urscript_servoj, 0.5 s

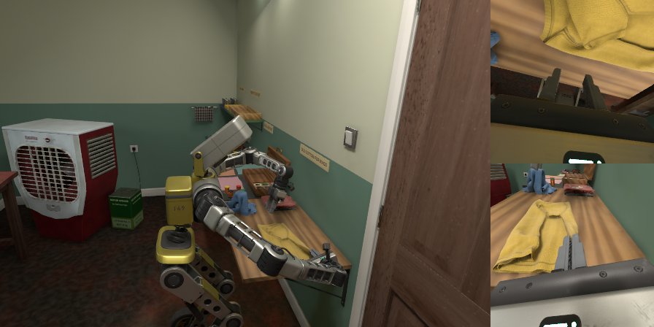R joints 63 50 -87 58 -12 78 -129, 495 -209 808, -1 99 -17, 96 6 28, 2. L joints 99 25 -95 95 -63 94 -105, 373 64 891, -34 -1 -94, 9 -100 -2, 39. Torso joints 300. Base. Camera -30 -1246 1570, 19 93 -31, 98 -19 3
servoj([1.1043, 0.8696, -1.5149, 1.0195, -0.2017, 1.3679, -2.2526]) # right
rq_move(250) # right
servoj([1.7254, 0.4338, -1.6608, 1.6595, -1.1029, 1.6475, -1.8280]) # left
rq_move(165) # left
set_torso([0.300])
set_base([0.000, 0.000, 0.0000])

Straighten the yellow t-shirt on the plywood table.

servoj([1.0687, 0.9078, -1.4920, 1.0816, -0.2206, 1.3478, -2.6279]) # right
rq_move(249) # right
servoj([1.7273, 0.4337, -1.6597, 1.6594, -1.1012, 1.6493, -1.8273]) # left
set_torso([0.299])
set_base([0.000, 0.000, -0.0001])
